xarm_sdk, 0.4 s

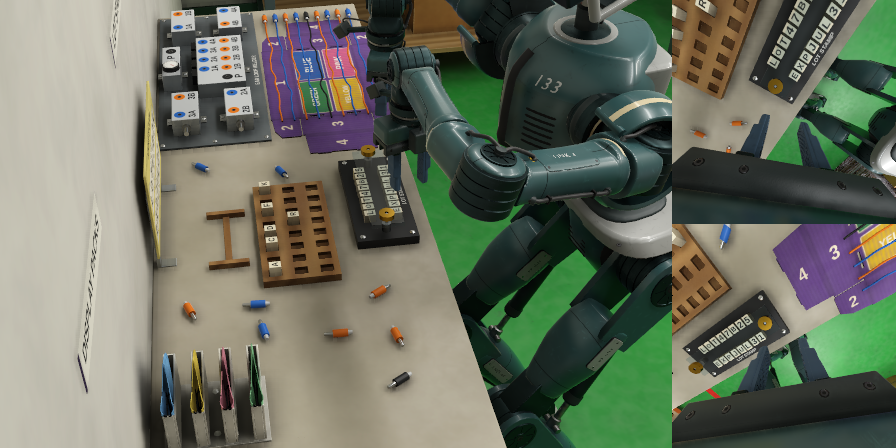R 285 -237 142, 1 0 -100, -50 -87 0, 40. L 328 6 143, -1 2 -100, -99 -12 0, 40. Base. Camera 830 1209 1083, -23 -75 -62, -95 31 -2
right.set_servo_cartesian([284.7, -236.8, 142.0, -179.8, -0.7, -29.8])
right.set_gripper_position(310)
left.set_servo_cartesian([328.4, 6.2, 143.3, 179.8, 1.0, -83.0])
left.set_gripper_position(309)
base.move(0.0, 0.0, 0.0)

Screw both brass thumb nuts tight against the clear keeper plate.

right.set_servo_cartesian([275.8, -241.1, 147.3, -180.0, -0.5, -29.8])
left.set_servo_cartesian([321.3, 13.9, 148.4, 179.6, 1.2, -83.0])
base.move(-0.2, -0.1, 0.0)
